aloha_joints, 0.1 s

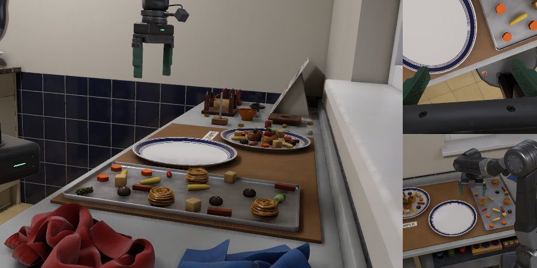R joints -49 23 87 0 69 49, 402 292 253, 0 0 -100, 0 -100 0, 110. Torso joints 476. Base. Camera 1085 -615 356, -49 84 -22, 86 51 6
[-0.849, 0.407, 1.526, 0.001, 1.210, 0.849, 1.00, 0.476, 0.000, 0.000, 0.000]

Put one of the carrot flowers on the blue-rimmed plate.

[-0.850, 0.406, 1.526, 0.000, 1.210, 0.850, 1.00, 0.476, 0.008, 0.019, -0.070]
